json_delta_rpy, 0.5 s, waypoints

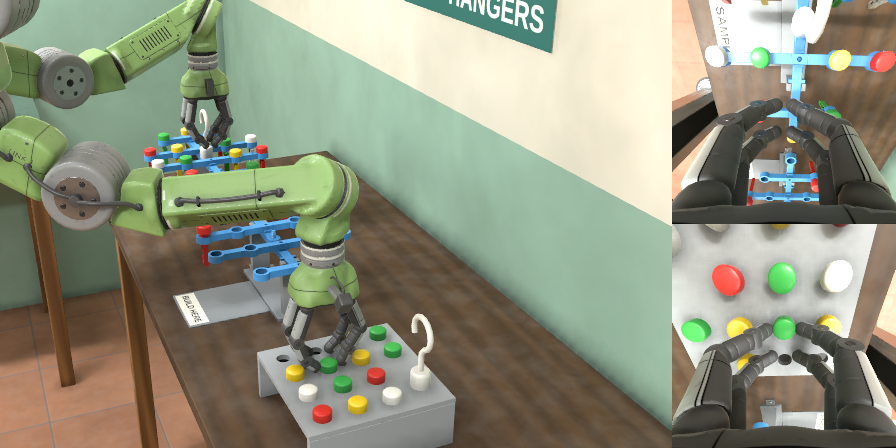R 452 -364 910, 0 0 -100, -100 -1 0, 23, tips 18 -19 147, 18 20 146, -18 17 146, -18 -16 146. L 470 329 1010, -1 0 -100, 100 1 -1, 3, tips 18 9 147, 18 -9 147, -18 -10 147, -18 10 147. Base. Camera 76 -1335 1584, 34 84 -41, 93 -38 0

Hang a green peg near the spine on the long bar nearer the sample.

{"right": {"position": {"x": -0.4, "y": 0.0, "z": 19.4}, "rotation": {"roll": 0.2, "pitch": 0.1, "yaw": 0.0}, "grip": 0.03, "thumb": {"thumb_x": 0.0, "thumb_y": 15.2, "thumb_z": -5.3}, "index": {"index_x": 0.0, "index_y": -20.7, "index_z": -7.4}, "middle": {"middle_x": 0.0, "middle_y": -19.0, "middle_z": -7.3}, "ring": {"ring_x": 0.0, "ring_y": 19.0, "ring_z": -8.3}}, "left": {"position": {"x": 0.7, "y": -0.7, "z": 0.0}, "index": {"index_x": 0.0, "index_y": 0.1, "index_z": 0.0}, "middle": {"middle_x": 0.0, "middle_y": 0.1, "middle_z": 0.0}, "ring": {"ring_x": 0.0, "ring_y": -0.2, "ring_z": 0.0}}, "base": {"forward": -0.1, "left": 0.0, "turn_left": 0.0}}
